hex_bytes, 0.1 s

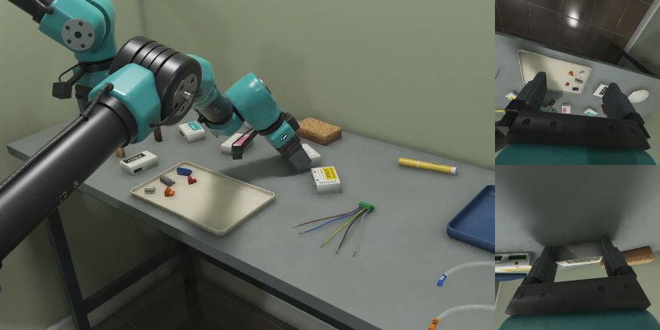R 61 603 1180, 47 86 18, -36 1 93, 74. L -288 402 986, 0 100 0, -80 0 59, 94. Camera 1405, -4 46 88, 100 8 0

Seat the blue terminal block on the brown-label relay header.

7E78017D78008008005147CA809833800800800000
